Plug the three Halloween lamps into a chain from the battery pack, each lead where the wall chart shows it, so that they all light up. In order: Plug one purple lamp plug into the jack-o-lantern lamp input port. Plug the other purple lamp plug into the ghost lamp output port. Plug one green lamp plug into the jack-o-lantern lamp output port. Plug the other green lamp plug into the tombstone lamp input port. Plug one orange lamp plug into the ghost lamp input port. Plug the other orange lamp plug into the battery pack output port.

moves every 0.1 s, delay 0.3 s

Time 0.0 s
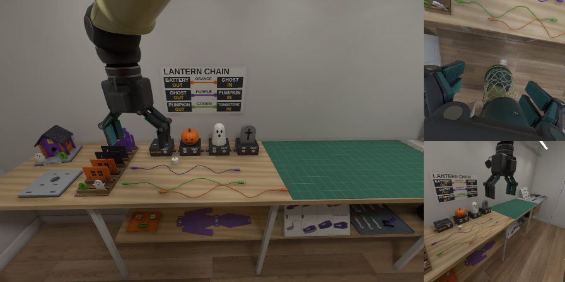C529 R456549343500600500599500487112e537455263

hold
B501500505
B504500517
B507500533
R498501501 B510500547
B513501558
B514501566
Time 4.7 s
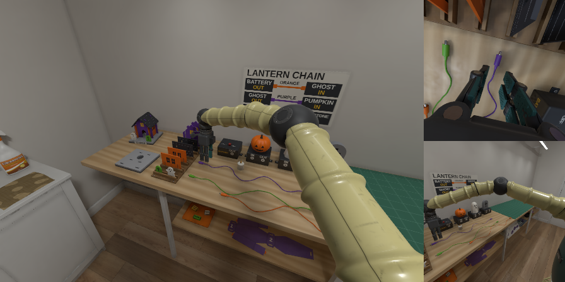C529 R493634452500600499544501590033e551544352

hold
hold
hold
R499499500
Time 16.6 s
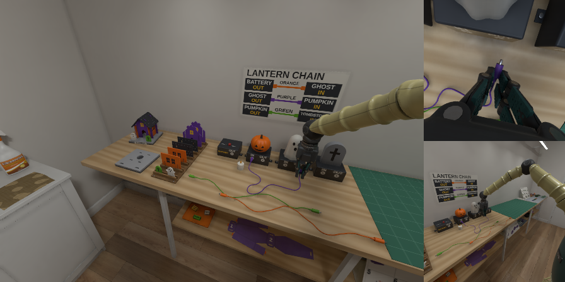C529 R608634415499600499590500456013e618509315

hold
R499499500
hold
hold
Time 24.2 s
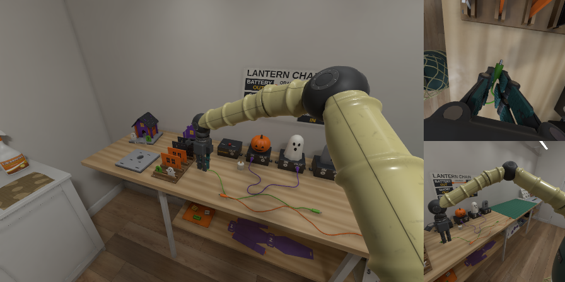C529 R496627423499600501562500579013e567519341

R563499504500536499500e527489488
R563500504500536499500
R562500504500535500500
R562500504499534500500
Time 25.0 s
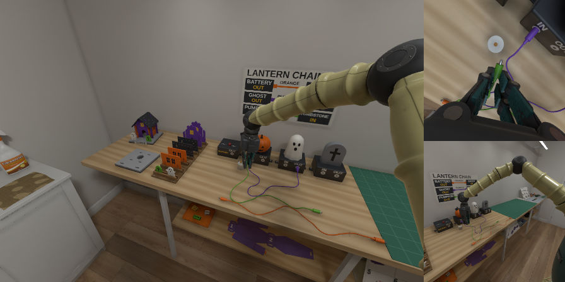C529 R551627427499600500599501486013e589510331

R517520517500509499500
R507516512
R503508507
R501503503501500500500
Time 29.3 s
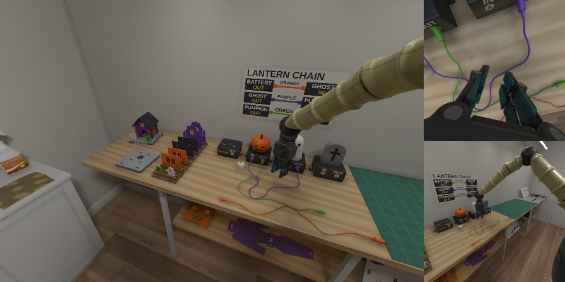C529 R582627408500600501549501413033e595495317

R528505451499534500500e494480479
R525508456499528500500e497485484
R521511462499520499500e498491489
R515512472499512499500
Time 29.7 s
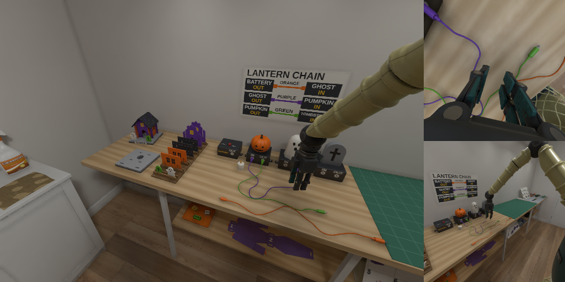C529 R595628384499600500489500401033e592482304

R509510480500505499500
R505505489
R501502497499500500500
R499500500
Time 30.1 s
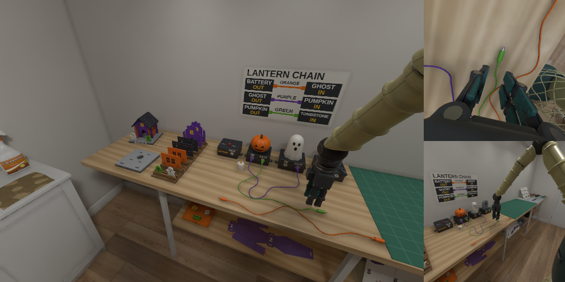C529 R602633371500600500469500405033e592479300

hold
R501501500500500500493
R506511501
R510521502
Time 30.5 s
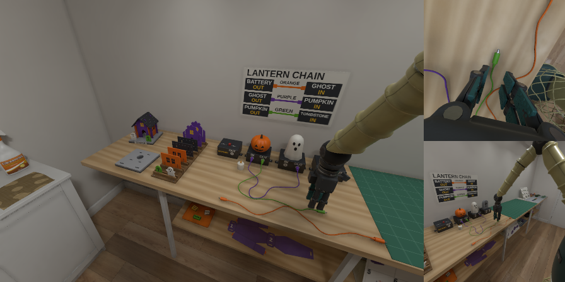C529 R602633370500600500468500405033e592479300

R510524502
R507520501
R502513500
R500509499
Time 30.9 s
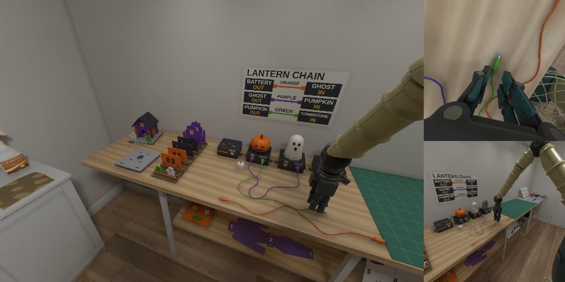C529 R605641370500600499468499405026e595484305

R500505500
hold
R500502500500500500475
hold
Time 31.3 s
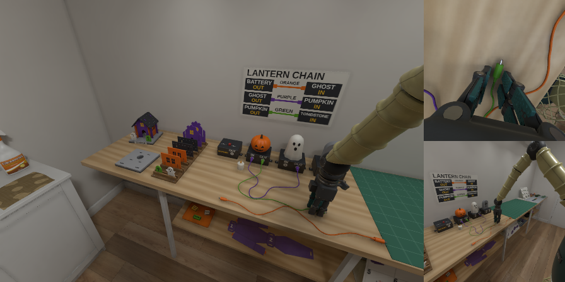C529 R606645371500600500468500405025e596486308

hold
hold
hold
hold
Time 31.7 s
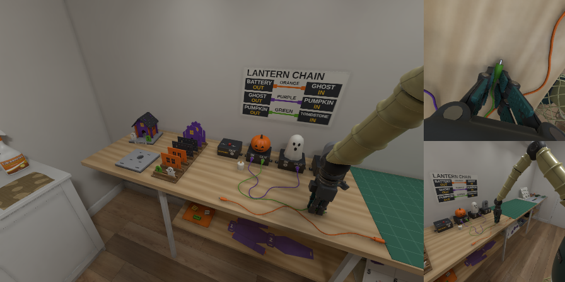C529 R606645371500600500468500405013e596487308

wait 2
R502481502500497499500e503490488
R506461507500492499500e507482476
R514456515500479500500e521488473
R521465522499468500500e535501479
R527481528499463500500e542514488
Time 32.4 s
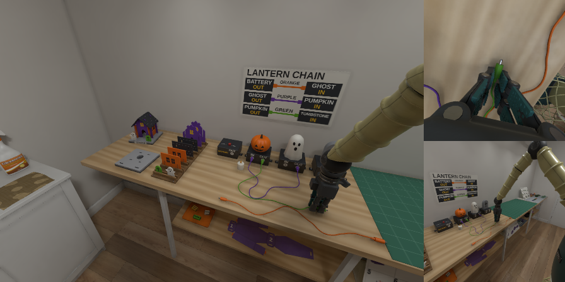C529 R607640371500600500472500404013e596485305

R528493529500461500500
R526498527500461500500
R525499527500461500500
R525504528500462500500
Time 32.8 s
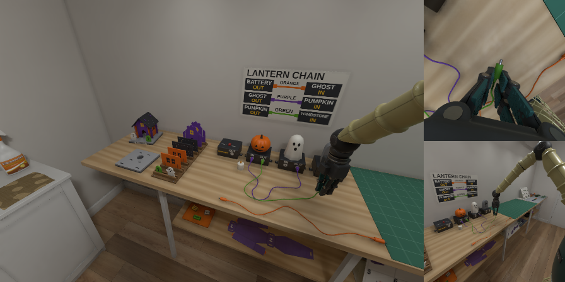C529 R617627381500600499519499402013e609484296

R525509530500463500500e533536508
R523515531501465500500
R520520530501469500500
R513520524501480500500
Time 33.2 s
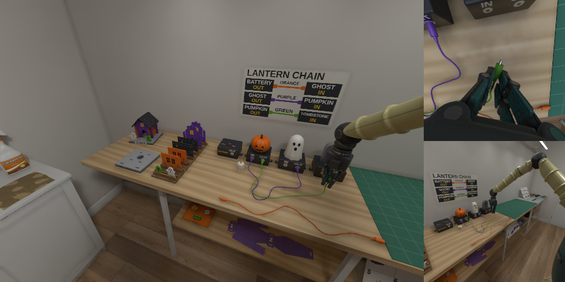C529 R630628395500600499576500434012e629501298

R507516516501492499500
R502508508501498499500
R499503504
hold
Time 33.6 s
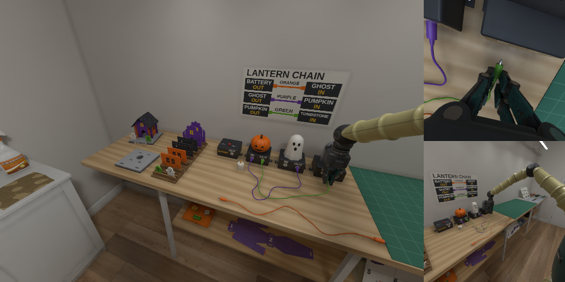C529 R636637405500600499592500461012e634514305

hold
hold
hold
R499500504
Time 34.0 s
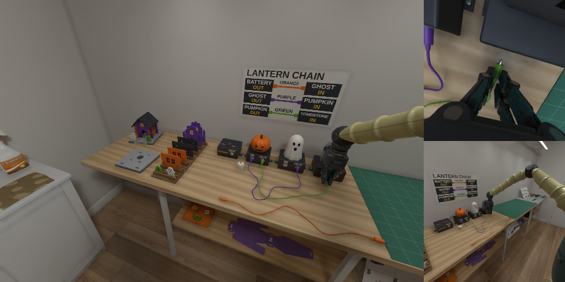C529 R637638407500600500592500461012e634515306

R499500509
R500501510500499500500
R502500508
R502499506
R502498506
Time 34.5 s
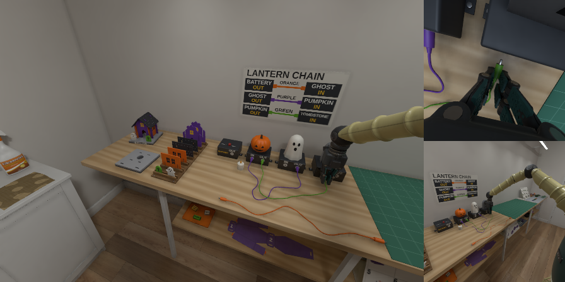C529 R637638408500600500592500461012e633516308

R503499508e503508503
R503500510e502508504
R503500509e499504503
hold
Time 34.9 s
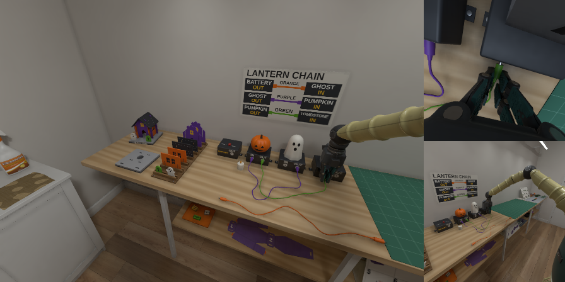C529 R638638412500600499593500462012e633519310

R500500501
R499500499
hold
R499499499
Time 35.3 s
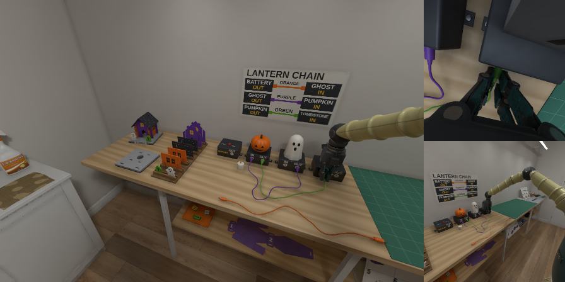C529 R638638413500600499593500462012e633520311

hold
hold
R499499499500500500510
R499499499500500500508
hold
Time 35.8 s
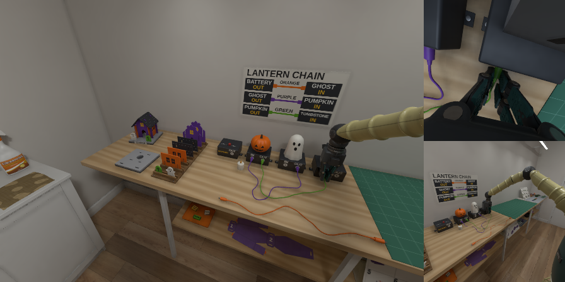C529 R638638413500600500592500462012e633519310

hold
hold
hold
R496483491500501500500
R493468480500504500500
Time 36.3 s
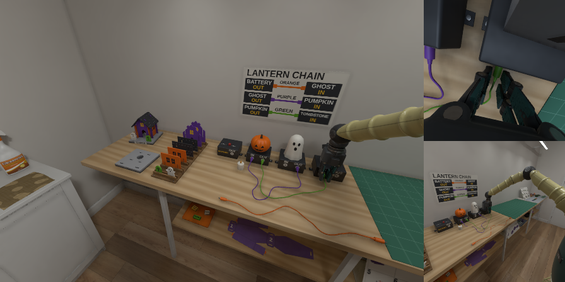C529 R638638413500600500592500462021e633519310

R493470462500515500500
R495483448500527500512e501462464
R499493445500533500500
R501497448499536501500
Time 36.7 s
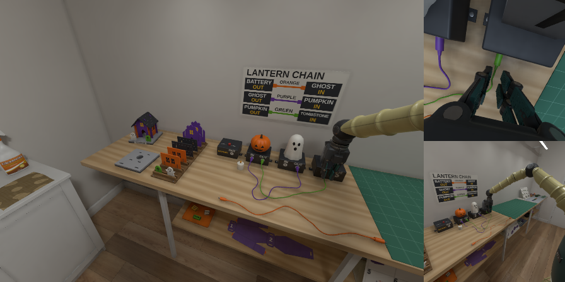C529 R636629404500600500588500452021e633509302

R501498452499537501500
R501499455499537500500e483471481
R501499455499537500500e481473483
R502500454499537500500e479473484
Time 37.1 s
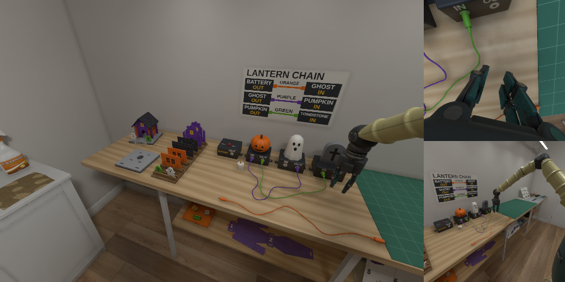C529 R636627384499600501558501418033e631497291

R502502452499537500500e478475486
R501505450499535500500e477477488
R501508453499530500500e481483491
R501511459499523500500e486488494
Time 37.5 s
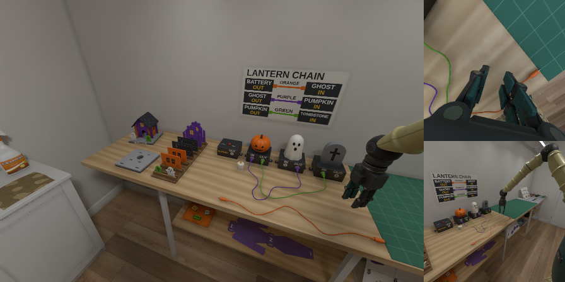C529 R636628361500600501498501400033e621482281

R501512469499514500500e493494497
R500510478500506500500e498497498
R499505488e499499499
R499501496e499500501
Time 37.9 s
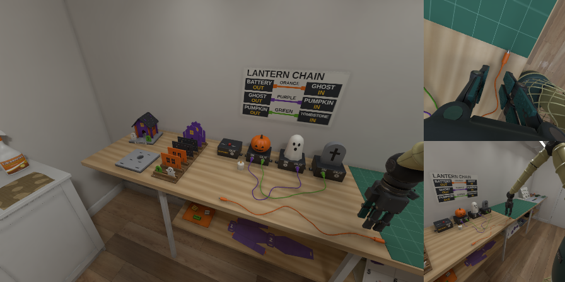C529 R637632343499600500463500407033e615476278

Re499501501
hold
hold
hold
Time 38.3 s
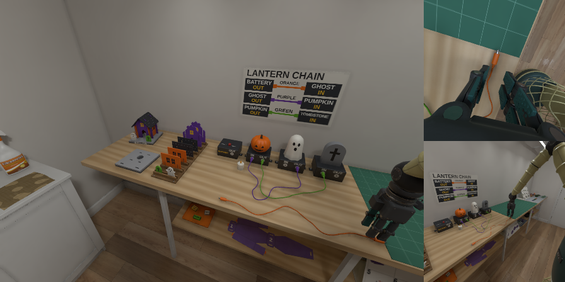C529 R637634340499600501462500407033e615476277

R495499489500500499526
R491500479e495492491
R490499478e497493490
R492499483
R496500491499500500500
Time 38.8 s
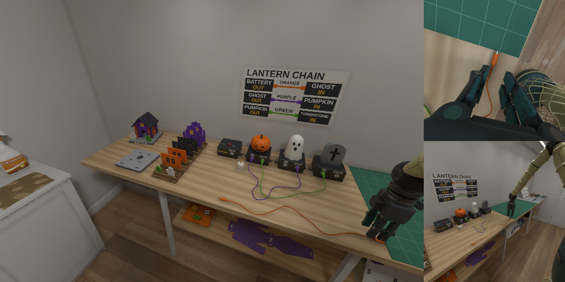C529 R635634337500600500462500407045e613474275

hold
hold
hold
R502500501
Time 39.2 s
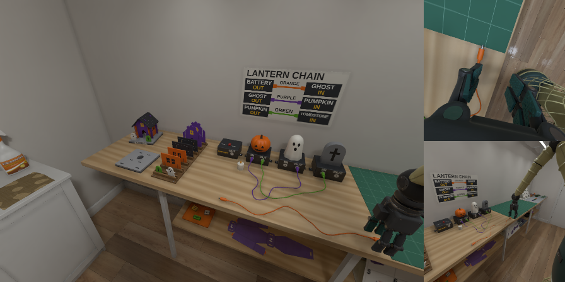C529 R633634331500600500462500407059e612473274

R504500502
hold
hold
hold
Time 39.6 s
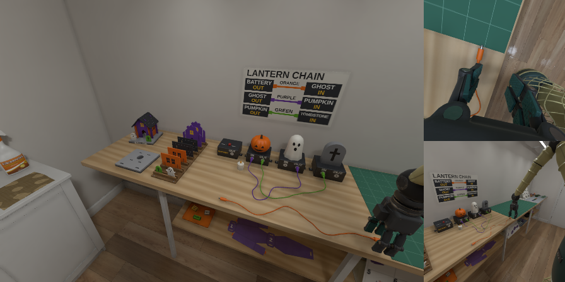C529 R633634331500600500462500407059e612473274

R509506514500501500467
R517514527
R516522524
R509523514
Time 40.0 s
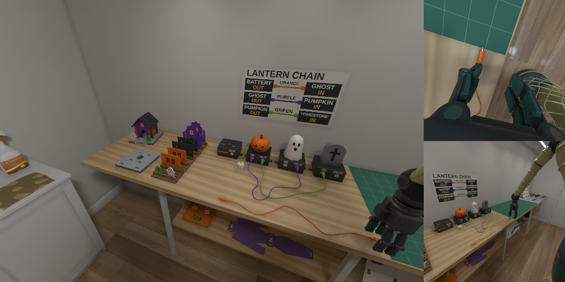C529 R634634331500600500462500407059e613473274

R503518505
R500512501e508509506
R499507499501500500500e506505501
hold
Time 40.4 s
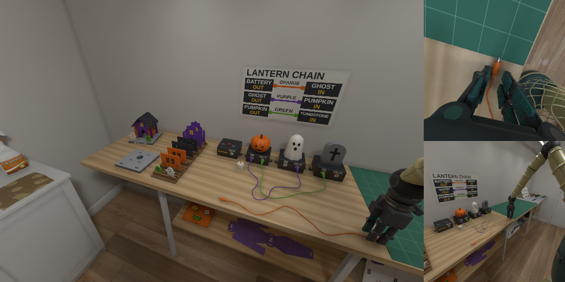C529 R640643341500600499461499408026e618483285

hold
R500501500500500500490
R500501500500500500490
R500501500500500499479
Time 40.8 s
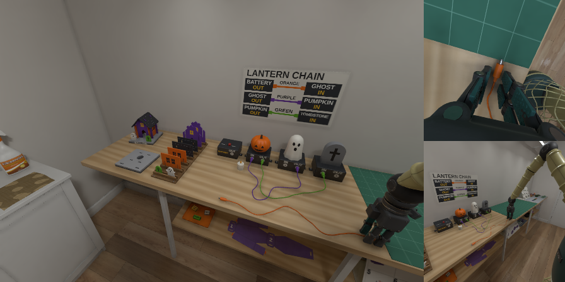C529 R640645341500600500461500408025e620484285

hold
hold
R499501500500500500500
hold
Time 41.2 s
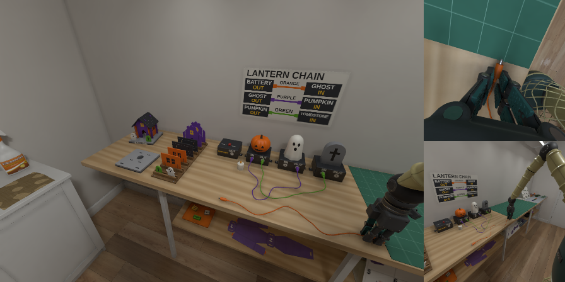C529 R640645341500600500461500408013e620484285

hold
R497480503500498500500
R494461509500496500500
R484455522500489500500
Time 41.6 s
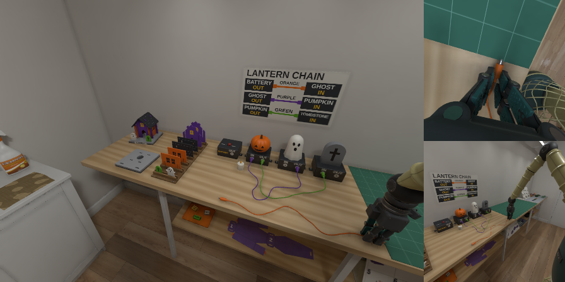C529 R640645341500600500461500408013e620484285

R474463537499481500500e492492494
R467480548499474500500e497504509
R465494554500470500500e501513522
R463500555500467500500e504519528
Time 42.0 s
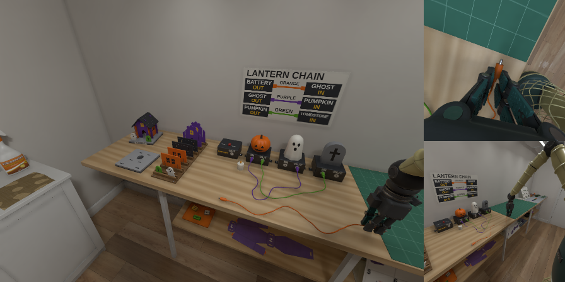C529 R636630348500600501473501404013e615477280

R461500555501466501500
R461501555501465501500
R462501555501464501500
R462501555501464501500e503528532
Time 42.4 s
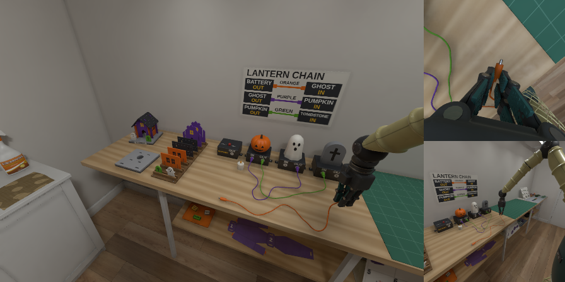C529 R621627371501600499519499402013e615484290

R463501555501466501500e501530533
R465504555501469500500e495532536
R468508554501472500500
R479515548501478500500
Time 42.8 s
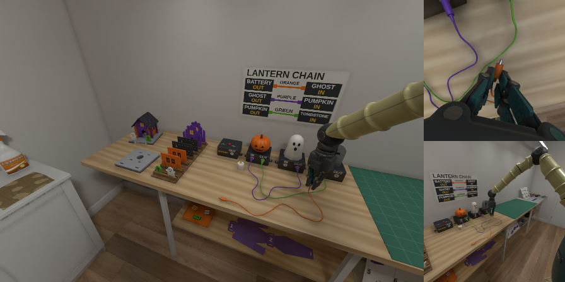C529 R607627392500600499562499421013e616493301

R490521540501484501500
R499522528501490501500
R503518517
R503510508501499500500
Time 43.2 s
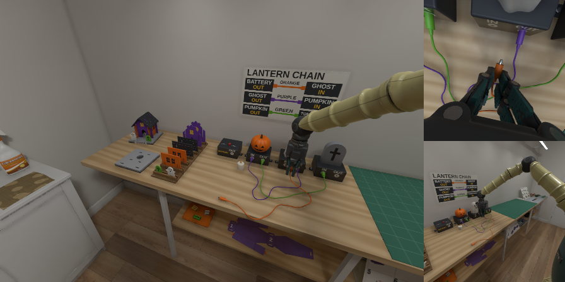C529 R594631417500600499589499455013e612510320

R501504503
hold
hold
hold
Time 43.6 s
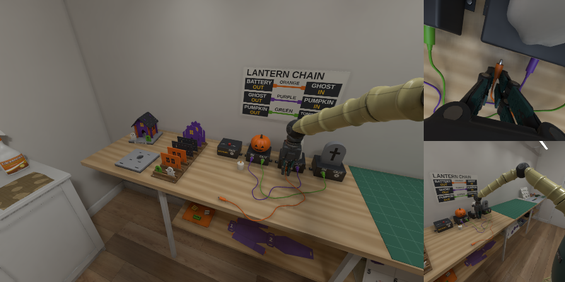C529 R595637424500600500592500461013e611516324

hold
R500499504
R500499508
R501500508e501507504
R502501506
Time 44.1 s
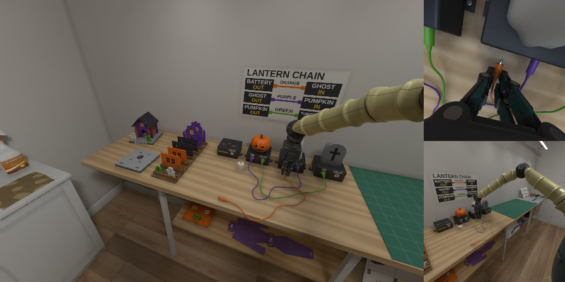C529 R595638424500600500592500461013e611516324

R503499506
R502499507
R503500509
R504500511501500499500
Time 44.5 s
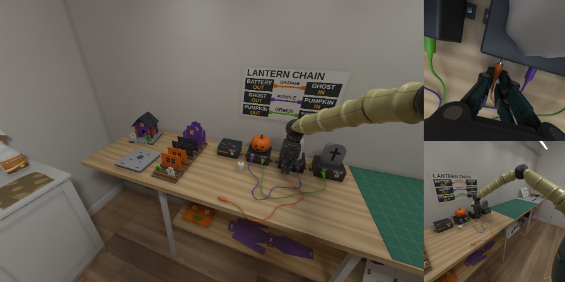C529 R596638427500600500592500461013e611519326

R504500509
hold
R501499502
R500499499
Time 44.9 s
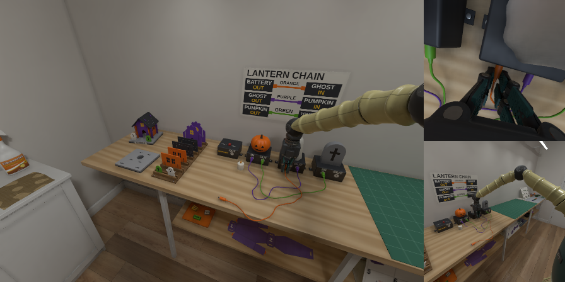C529 R597638430500600499592500461013e610521328

hold
hold
R499499499500500500510
R499499499500500500508
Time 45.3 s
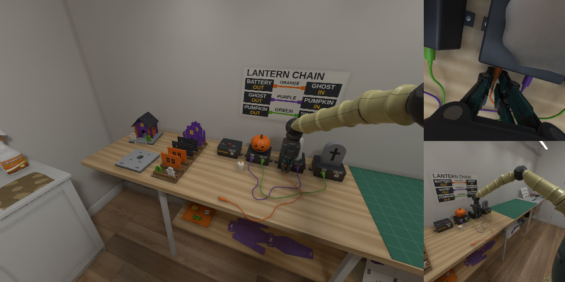C529 R597638430500600500592500461013e610520327

hold
hold
hold
hold
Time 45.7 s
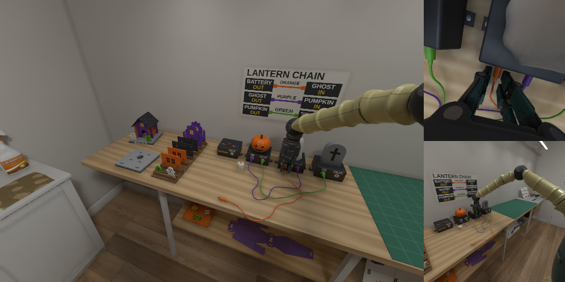C529 R597637430500600500592500462022e610520327

R497484492
R491470483500498500500
R475471474501489500500e504472480
R460483468500480500512e502477483
R452493468499473500500e498482488
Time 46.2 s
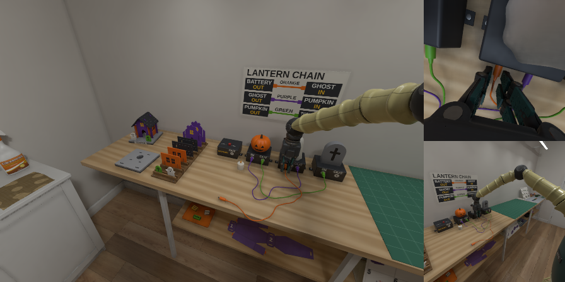C529 R596636428500600499592500461021e610518325

R449498471499468500500e497489493
R450499473499465500500e497494497
R451500474499465500500e498497499
R452500475500465501500
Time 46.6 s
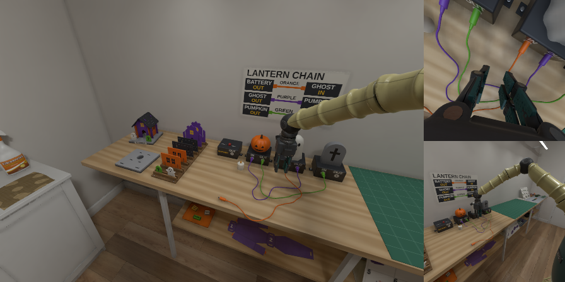C529 R581627416500600500599500487033e611507318

R453500475500465501500
R453499475499465500500
R451500474499465500500e493502506
R451504474499467501500e493505508
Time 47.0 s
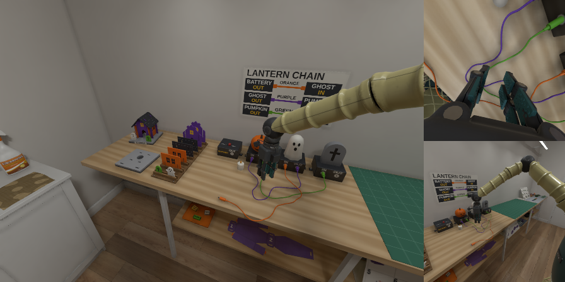C529 R560627405500600501592499539033e609505317

R453507474500471501500e489504509
R458509476500477501500e486504510
R464511480499483500500e486504510
R474511485499490500500
